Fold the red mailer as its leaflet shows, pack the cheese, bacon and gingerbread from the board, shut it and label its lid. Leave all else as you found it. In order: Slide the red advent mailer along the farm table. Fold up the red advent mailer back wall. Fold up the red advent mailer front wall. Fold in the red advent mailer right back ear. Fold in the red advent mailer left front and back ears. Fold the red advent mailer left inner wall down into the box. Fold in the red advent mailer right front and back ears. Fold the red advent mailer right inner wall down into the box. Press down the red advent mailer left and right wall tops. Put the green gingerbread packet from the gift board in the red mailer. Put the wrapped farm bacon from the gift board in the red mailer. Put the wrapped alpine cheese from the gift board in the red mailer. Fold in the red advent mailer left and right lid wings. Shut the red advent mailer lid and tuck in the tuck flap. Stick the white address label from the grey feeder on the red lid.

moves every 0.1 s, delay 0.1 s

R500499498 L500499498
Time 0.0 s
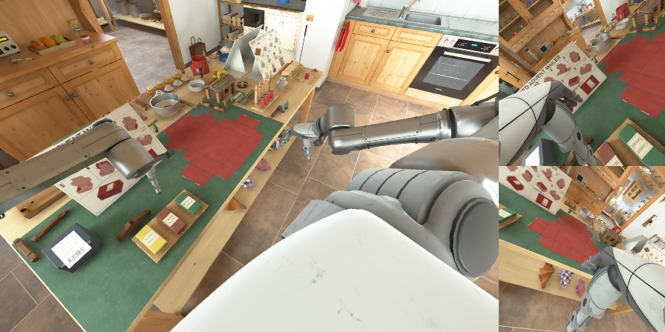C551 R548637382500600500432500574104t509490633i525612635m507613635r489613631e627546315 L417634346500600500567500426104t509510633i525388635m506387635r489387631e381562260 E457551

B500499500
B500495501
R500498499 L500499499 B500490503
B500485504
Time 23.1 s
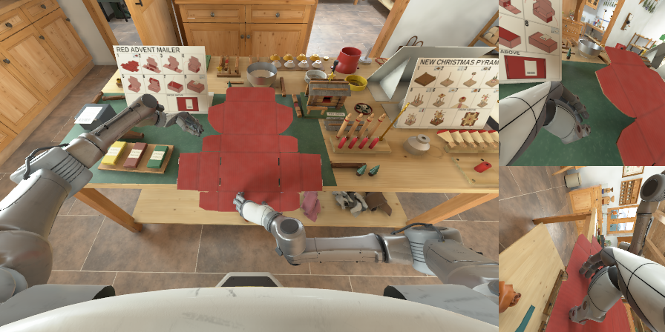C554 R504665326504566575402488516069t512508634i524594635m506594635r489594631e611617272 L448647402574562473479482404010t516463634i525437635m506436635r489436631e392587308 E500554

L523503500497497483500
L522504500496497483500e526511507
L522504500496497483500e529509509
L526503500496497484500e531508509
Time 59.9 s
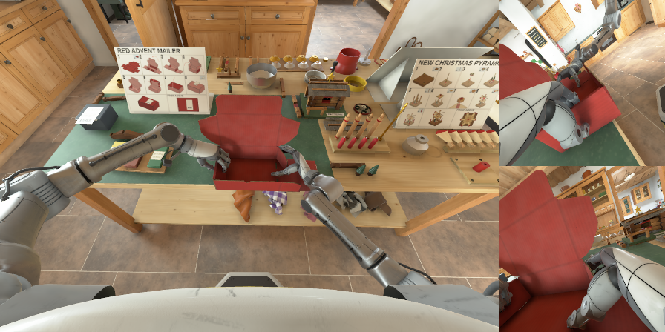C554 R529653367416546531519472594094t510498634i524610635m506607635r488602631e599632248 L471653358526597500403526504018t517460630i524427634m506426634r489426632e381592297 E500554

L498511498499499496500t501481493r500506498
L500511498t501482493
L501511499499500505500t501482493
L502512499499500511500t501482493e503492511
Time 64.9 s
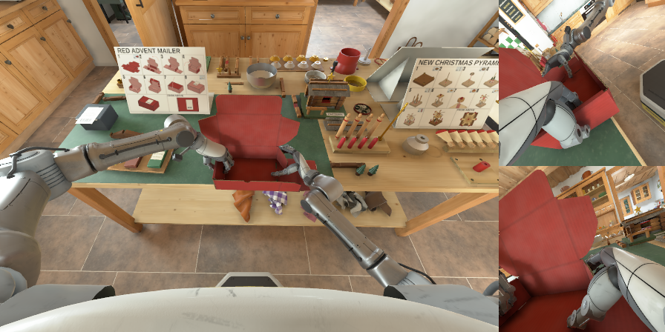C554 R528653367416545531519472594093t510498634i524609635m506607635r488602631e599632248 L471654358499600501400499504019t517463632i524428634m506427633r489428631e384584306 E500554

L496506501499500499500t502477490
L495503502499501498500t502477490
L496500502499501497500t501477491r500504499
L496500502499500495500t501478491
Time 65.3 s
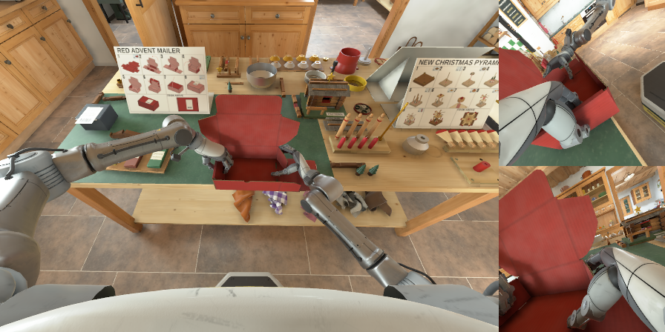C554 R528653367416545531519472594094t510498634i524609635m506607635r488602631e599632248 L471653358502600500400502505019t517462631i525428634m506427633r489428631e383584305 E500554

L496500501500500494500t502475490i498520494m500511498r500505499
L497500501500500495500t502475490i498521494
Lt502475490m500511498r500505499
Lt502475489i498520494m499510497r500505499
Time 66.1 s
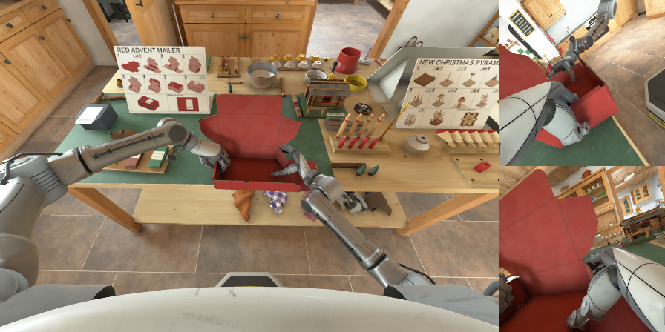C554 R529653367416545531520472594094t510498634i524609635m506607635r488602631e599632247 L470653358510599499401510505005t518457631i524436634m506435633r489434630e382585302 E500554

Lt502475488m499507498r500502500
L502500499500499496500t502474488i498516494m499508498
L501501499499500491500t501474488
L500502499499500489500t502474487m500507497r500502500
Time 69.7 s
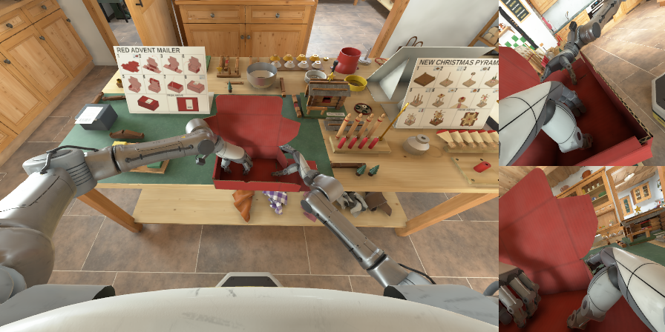C554 R529653366416546531519472594093t510498634i524609635m506607635r488602631e599632247 L489657357501600500400501499045t514480634i524419635m507419635r489418631e394588310 E500554

L499517500
hold
hold
R498504502495503497500 Li501499501m500499501
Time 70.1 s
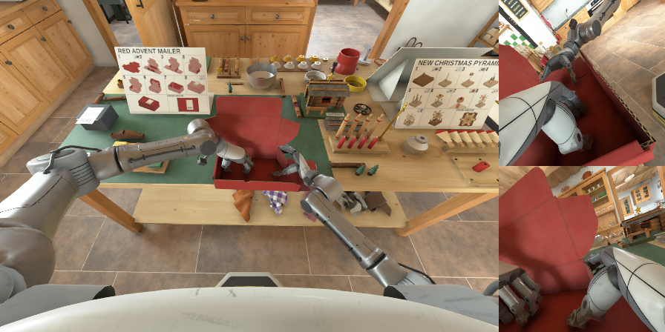C554 R528653367416545531519472594092t510500634i524609635m506607635r488602631e598632248 L490658359500600500400500498045t513481634i524420635m507420635r489418631e395589312 E500554

R500499502490505496500 Lt500498501i501498501
R510492501495505498500 Lt500497501m500498501
R523485499503503499500t500502501i500496501m500498500 L497516499
R528484498506500497500t500515502i500490501m500494500r500499500 Lt500497501i500497501
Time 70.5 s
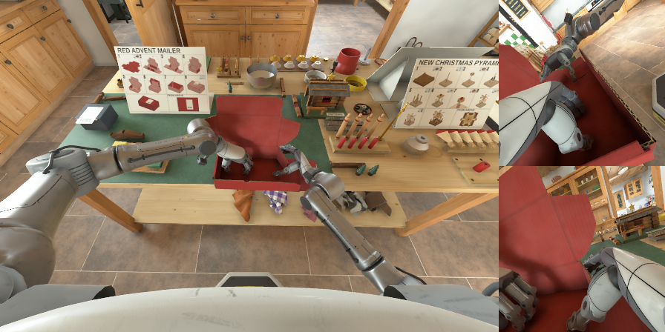C554 R530652367419550531524480595096t510495634i525608635m506607635r488602631e595634246 L490657358500600500400500498045t513481634i525420635m507420635r489418631e396589311 E500554

R526484496504499494500t500501500i500499500m500499500
R519486495497498490500t500501499i500499499m500497500r500496500 Lt500497500
R511487494491498487500t500500498i500499499m500495500r500493500e528483510
R507487494489498485500t501507499i500492499m500491500r500490500 Lt501496500m499498501
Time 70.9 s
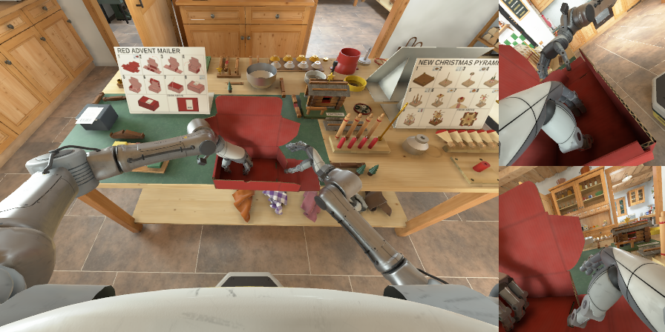C554 R541645365425558531520476595087t510500634i525603636m506603635r488600631e605630244 L489657358500600500400500498045t513481634i525420635m507419635r489418631e395589311 E500554

R507487494488498485500t502510500i500490500m500490500r500495500 Li501496501
R506486493488498485500t501505500i500489500m500494500r500495500
R505485492489499484500t501505500i500495500m500495500r500497500 Lm500498501
R503483487491502483500t500501500i500499500m500499500
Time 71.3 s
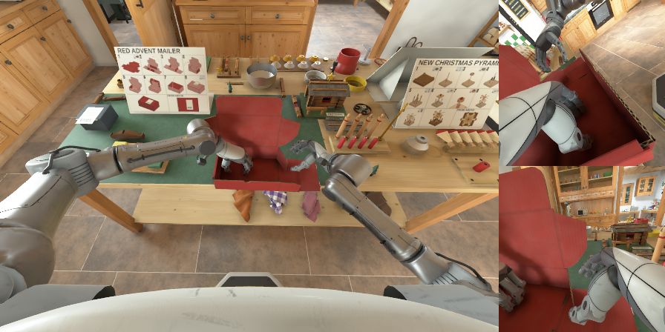C554 R544641361439577518515489598066t512509634i525591635m506593635r488592631e615622251 L489658358500600500400500498045t513481634i525420635m506419635r489418631e395589311 E500554

R501481481494505482500t501515499i500493499m500495499 Lt501495501
R498483473496506482500t500501500i500498500m500499500 Li501495501
R496489467496506482500t500505500i500497500m500498500
R495500465496505485500t499495501i500503501
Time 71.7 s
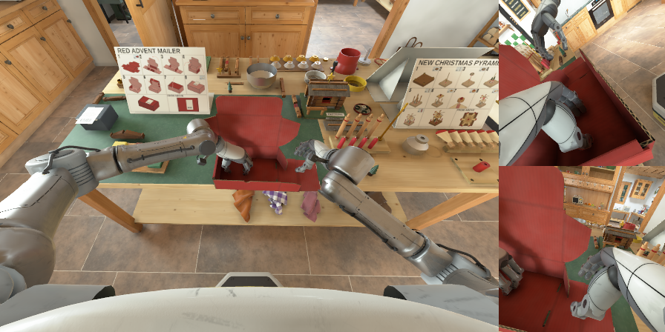C554 R546634351461591515520493598055t513516634i525587635m506589635r488590631e617619257 L489657358500600500400500498045t514480634i525419636m506418636r489418631e395589311 E500554

R495513466497503487500t500498500e493507492 Lt501496500
R496531477499501492500i500501500e496508482
R498543491500501496500e495509478 Li500495500
R500540507499502499500
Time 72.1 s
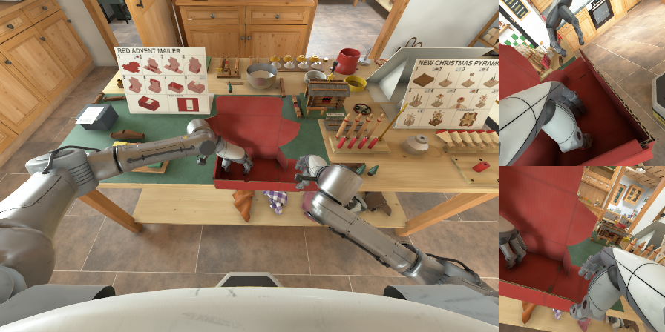C554 R545642340477596514524491597059t513513634i525589636m506589635r488590631e614622253 L489657358500600500400500498045t514480634i525419636m506418636r489418631e395589311 E500554

R502527519498505501500t500498500i500502500m500501500r500501500
R500514530497510502500t499495500i500505500m500505500r500505500
R496505535496512502500t499491500i500508500m500508500r500508500 Lt501496499m501499500
R488500536495508501500t498489500i500510500m500511500r500510500e475504537
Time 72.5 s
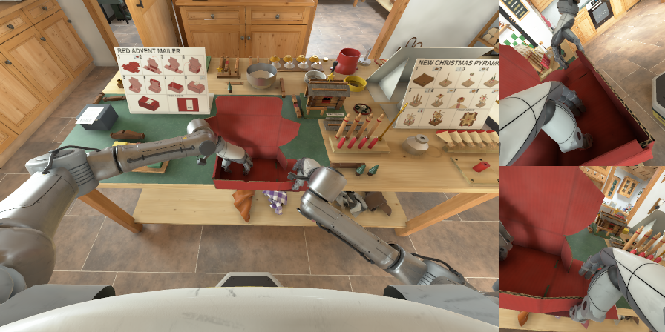C554 R545652348477596513533495594066t512509634i525592635m506592635r488593632e608626253 L489657358500600500400500498045t514480634i525418635m506418635r489418631e395589311 E500554

R481499533496502501500t498487499i500511500m500511500r500511500e479499538
R477499524499495500500t498485499i500511500m500511500r500511500e486497529 Lt500497500i500497500
R477500513501489498500t498485498i500508501m500511500r500510500e495496519 Lt500494500i500502500m500501500
R481501499503485497500t498489497r500507500e505495506 L499516499t501490500i500505500m500502500
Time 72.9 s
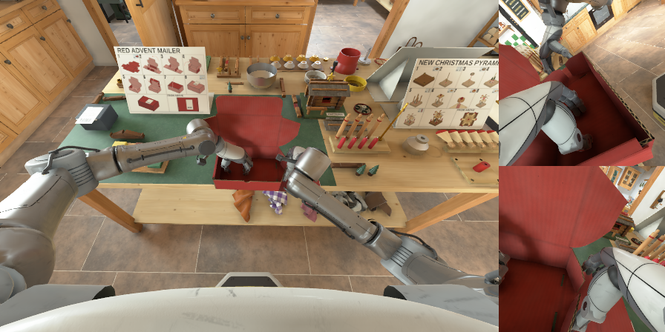C554 R538651359476597509533499595097t509492633i525606636m506606635r488606632e600626267 L489658358501600500400501498046t514480633i525418635m507418635r489418631e395589311 E500554

R486503490505483496500t499493497i500504500 Lt501486499i499507500m500504500
R487505488505485497500t500497498m500501500 Lt501485499
R484505492504488498500t500500499 Lt501486498
R478505498503493499500t500503501 Lt501489499
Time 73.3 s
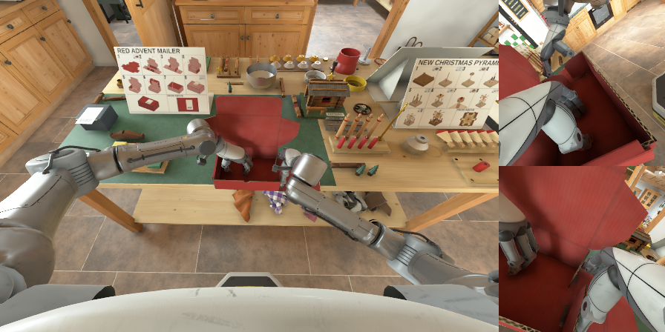C554 R531653356480597510511492599104t508485630i523611635m506611635r488612632e603624268 L489658358500600500400500498043t514480634i525420635m507422635r489418631e395589311 E500554

R473504502502497500500t501505502i503502500 Lt501492499i499504500m500499500
R470503502t501507503 Lt500494500i499502500
R473501501t501505502 Lt500496500m500498500
R484501501t501505501i501503499 Lt500497500i499500500
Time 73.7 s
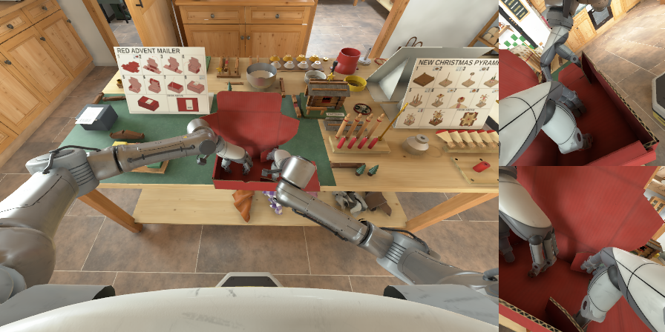C554 R521654357480597511505490599102t509493633i525610636m506611635r488612632e598626270 L490658358501600500400501499042t514479633i525420635m507421635r489418631e395589311 E500554

Rt500502500
Lt500499500
Lt500498501
Lt500495500i500502500
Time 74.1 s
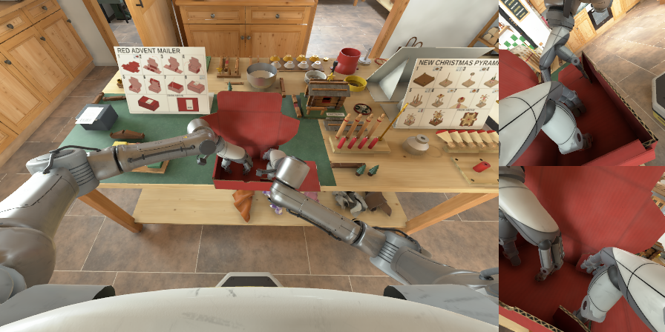C554 R519654357480597512506489599098t510497634i526611635m506611635r488612632e595627271 L490658358500600500400500499042t514479633i525420635m507420635r489418631e395589311 E500554

Lt500494500
Lt500494500
Lt500494500
Ri499501500 Lt500494500i499503500m500501500
Lt500494500
Lt500494500
Lt500494500
R500501501
hold
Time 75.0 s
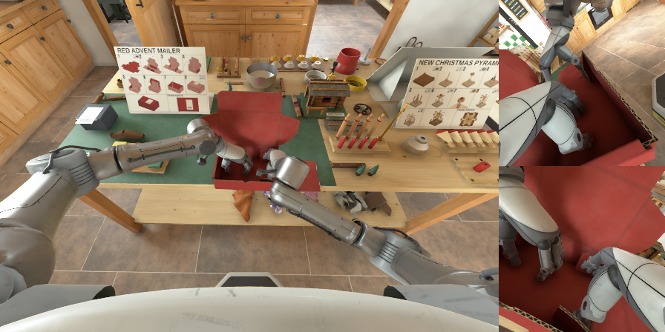C554 R519654357480597512506489599098t510497634i525611635m506611635r488612632e595627271 L490658358500600500400500499042t514479633i525420635m507421634r489418631e395589311 E500554

R500501501 Lt500494500
Lt500495500
Lt500495500
Lt500495500
R502490498502500499500t501504501i500498500m500497500r500498500e505498501
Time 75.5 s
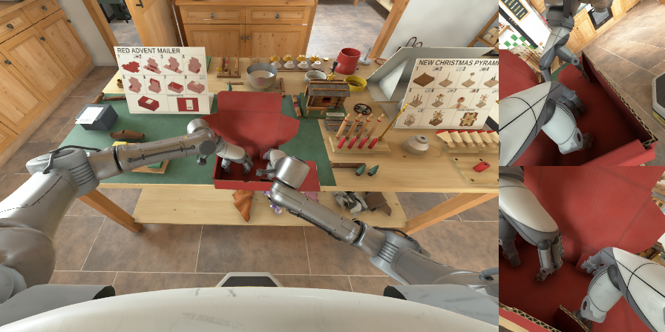C554 R519654357480597512506489599099t510496634i525612635m506611635r488612632e595627271 L490658358500600500400500499042t514479633i525420635m507421634r489418631e395589311 E500554

R507471494507500499500t501505500i500494500m500493500r500494500e511496499
R512457491509500500500i500492500m500490500r500491500e515495497
R514455488508500500500i500491500m500495500r500490500e515494497
R515464485505497497500t501504500i500490500m500495500r500490500
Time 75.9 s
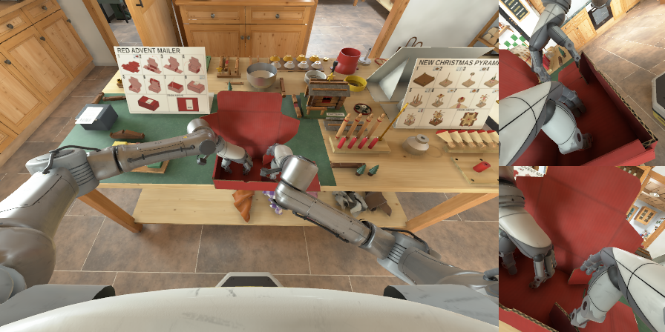C554 R522643355480596520506481598087t511502634i525605636m506605635r488606632e598626270 L490658358500600500400500499042t514479633i525420635m507421634r489418631e395589311 E500554

R516479483502492493500t501506500i500489500m500494500r500490500
R518491481500488490500t502509500i500489500m500491500r500489500 Lt500495500i500502500m500499500
R520498480499486489500t502511500i500490500m500489500r500489500 Lt500495500
R520502479498485489500t502510500i500496500m500489500r500496500 Lt500495500
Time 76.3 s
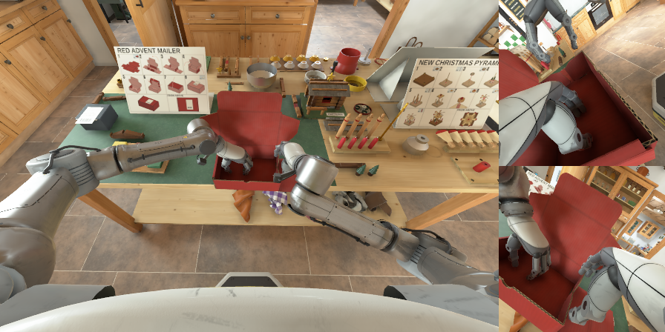C554 R530633347488597523492476597067t512509634i525590636m506595635r488591632e608621269 L490658358500600500400500499042t514479633i525420635m507421634r489418631e395589311 E500554

R519503478498484488500t501503500i500495500m500494500r500496500 Lt500495500
R519502478498484488500t500503500m500495500r500497500e533473497 Lt500494500i499503500
R519502479498485488500t500504500i500496500m500498500e532471497 Lt500493500
R519504479498485488500t501519497i500490498m500494499e529472495 Lt500493500
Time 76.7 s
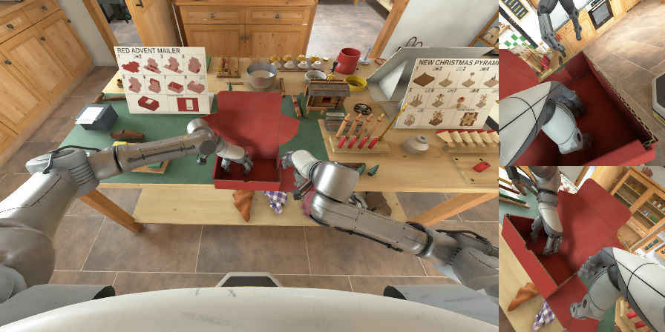C554 R538633337500598519466482592053t513516634i525584636m506586635r488585632e622612266 L489658358500600500400500498042t514479633i525420635m507420634r489418631e395589311 E500554

R519505480499485488500t500501500i501500500m500498500 Lt500493500
R518509480501485488500i500502500 Lt500493500
R517514482503485488500
R516518483504485489500
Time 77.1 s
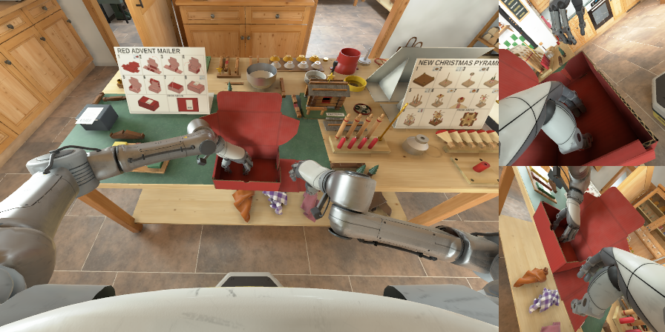C554 R546637329513597522445489583047t514520634i525582635m506583635r488584632e633601263 L489658358500600500400500499042t514479633i525420635m507420634r489418631e395589311 E500554

R516520483504485489500
R516519483505485489500
R516519483506485489500
R516521485506485489500
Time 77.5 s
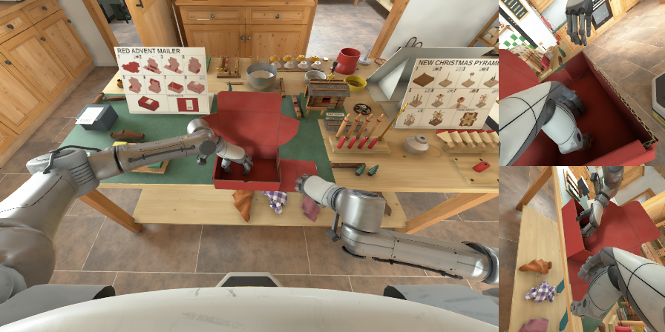C554 R554644322523592533427494568049t513518634i525583635m506584635r488584632e640595254 L489658358500600500400500499042t514479633i525420635m507420634r489418631e395589311 E500554

R516523488506485490500 Lt500494500
R515526494507486492500 Lt500494500
R515531500509486494500 Lt500494500
R515535505511485495500e502501482 Lt500494500
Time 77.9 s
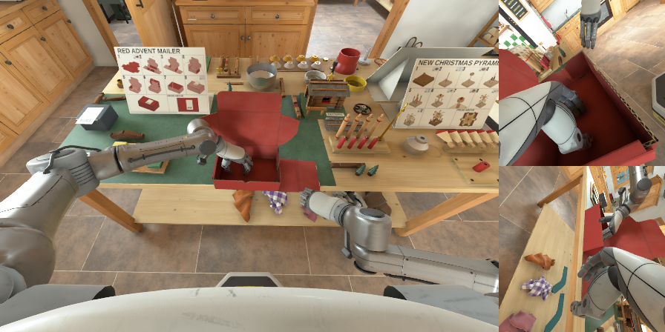C554 R560654318526584547414499550049t513518634i525583635m506584635r488584632e644590246 L489658358500600500400500499042t514479633i525420635m507420634r489418631e395589311 E500554

R515536507511484495500e499506481 Lt500494500
R513533510510486495500e495511483
R511526515508488497500e493513488
R508516522505491498500e493511499
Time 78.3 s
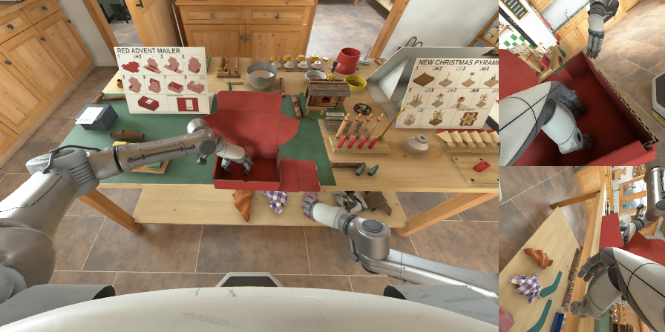C554 R566667322521573565405500531049t513518634i525583635m506584635r488584632e643593238 L489658359500600500400500499042t514479633i525420635m507420634r489418631e395589311 E500554

R505508528502495499500e495507512
R503493525501497500500e501495518
R503476513e511479516
R501464505500499502500e515470513
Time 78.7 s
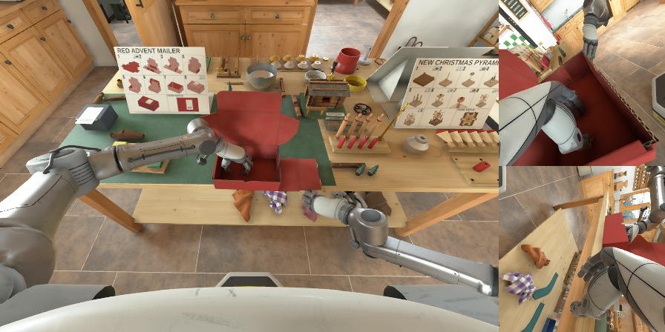C554 R568668331516571569403500523049t513518634i525583635m506584635r489584632e642595241 L489658358500600500400500499043t514479633i525420635m507420634r489418631e395589311 E500554

R495461502498499504500e514470512
R490462502497498506500r499500499e511472513
R485464503496498507500e510474515
R480466504495497508500e507475521
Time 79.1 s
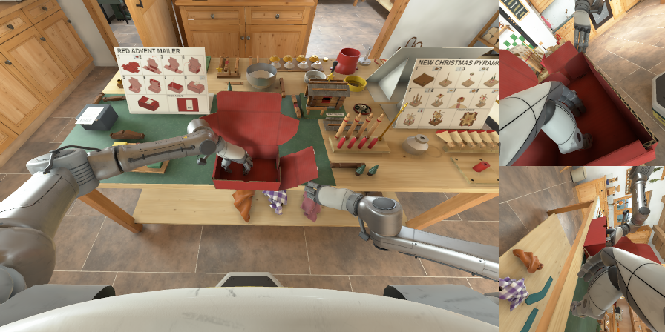C554 R566653332510573568402495520049t513518634i525583635m506584635r489583631e647583246 L489658359500600500400500499043t514479633i525420635m507420634r489418631e395589311 E500554

R476468505493495508500r499501500
R473471506491494508500r499502500
R470474507490494509500
R468478510488494509500r500502501
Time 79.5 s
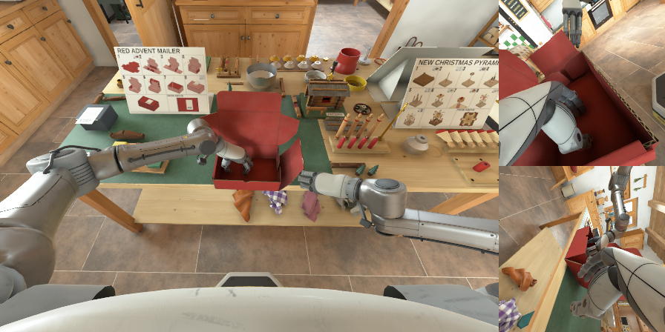C554 R557642334499579562402486515049t513518634i525583635m506584635r488583631e649572257 L489658359500600500400500499043t514479633i525420635m507420634r489418631e395589311 E500554

R466483513486493508500
R465487515484492508500
R467489516484492508500r500499500
R471492518484493508500
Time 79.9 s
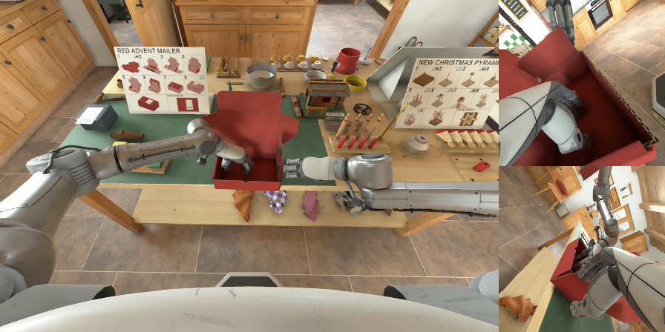C554 R541634338481589542403475508049t513518634i525583635m506583635r488586632e646563276 L489658358500600500400500499043t514479633i525420635m507420634r489418631e395589311 E500554

R475497520483494507500
R478502525483494506500m500502500
R480507530484495504500i500505501m500502500
R482512531486496501500i501507501m500501500
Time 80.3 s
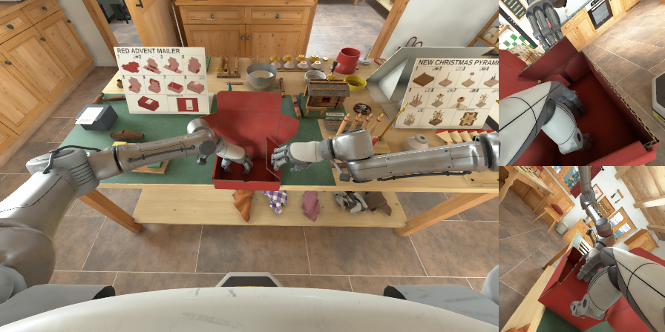C554 R531634347468593519406467505047t513518634i524578634m506584635r488585632e635552296 L489658358500600500400500498043t514479633i525421634m507420634r489418631e395589311 E500554

R483518527488497497500i501508501
R484524519491498493500m500499500
R488527510495499487500i500504500
R493525503498500482500i499500500
